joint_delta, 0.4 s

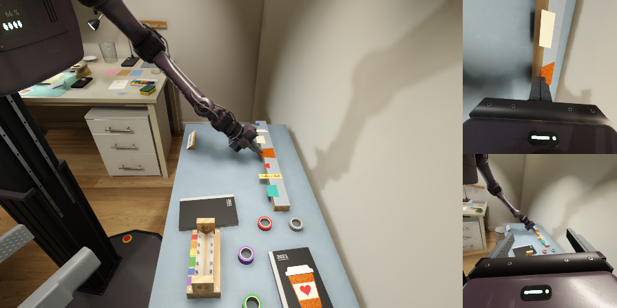R joints -24 108 -42 102 69 62 -105, 363 -319 414, 27 96 -7, 92 -24 32, 110. L joints 12 41 -50 71 10 -26 -25, 561 347 42, 72 15 -67, 66 13 74, 0. Torso joints 921. Base. Camera 547 -402 628, -10 77 -63, 99 16 3

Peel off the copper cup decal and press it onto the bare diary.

R500499501500499500500500 L503511509519483485504501 B500500500
